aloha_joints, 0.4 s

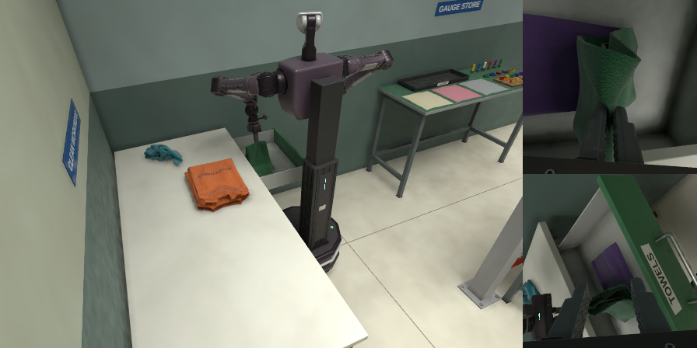R joints 71 96 -125 134 -4 -3 -42, 330 -193 948, 45 59 -67, -41 -53 -74, 40. L joints 78 33 -117 97 -68 2 -119, 337 162 844, -31 3 -95, -95 4 32, 7. Torso joints 826. Base. Camera -1261 952 1921, 71 -36 -60, -47 -88 -3
[1.369, 0.582, -2.035, 1.701, -1.190, 0.031, -2.075, 0.06, 1.238, 1.670, -2.174, 2.333, -0.071, -0.054, -0.736, 0.36, 0.826, 0.000, 0.000, 0.000]

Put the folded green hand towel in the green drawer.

[1.328, 0.490, -2.048, 1.501, -1.159, 0.078, -2.165, 0.05, 1.238, 1.671, -2.174, 2.333, -0.070, -0.053, -0.737, 0.36, 0.826, 0.000, 0.000, 0.000]
